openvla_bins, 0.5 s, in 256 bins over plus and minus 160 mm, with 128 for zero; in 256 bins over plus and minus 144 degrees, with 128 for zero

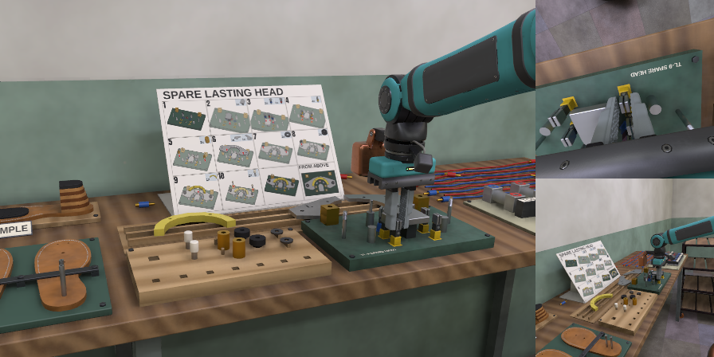R 237 79 955, -2 96 28, -93 8 -35, 17. Base. Camera 379, 2 -96 -28

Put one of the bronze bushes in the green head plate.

99 99 112 128 128 128 40 128 128 128
